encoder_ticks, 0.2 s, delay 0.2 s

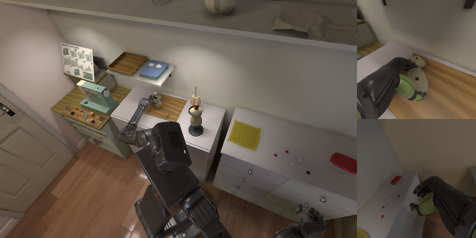R joints 5 48 49 130 53 -94 78, 402 -459 339, 70 42 -58, 51 -86 -1, 27, tips 15 26 124, 21 68 126, 4 68 125, -12 68 121, -28 71 110. L joints -30 44 51 95 38 -56 66, 316 693 75, 54 -8 -84, -15 -99 1, 74, tips 15 -3 125, 24 -92 125, 6 -93 125, -10 -42 56, -22 -41 51. Torso joints 473. Base. Camera -50 -282 1147, 30 53 -80, 82 -57 -7
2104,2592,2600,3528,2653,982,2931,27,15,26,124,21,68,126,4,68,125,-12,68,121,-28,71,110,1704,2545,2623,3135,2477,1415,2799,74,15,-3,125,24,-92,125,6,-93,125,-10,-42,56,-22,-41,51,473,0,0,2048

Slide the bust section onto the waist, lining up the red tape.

2104,2592,2600,3528,2653,982,2931,27,15,26,124,21,69,126,4,68,125,-12,68,121,-28,71,110,1642,2600,2631,3049,2751,1503,2523,60,15,-24,125,23,-82,126,6,-82,124,-10,-42,57,-21,-40,52,473,0,0,2048
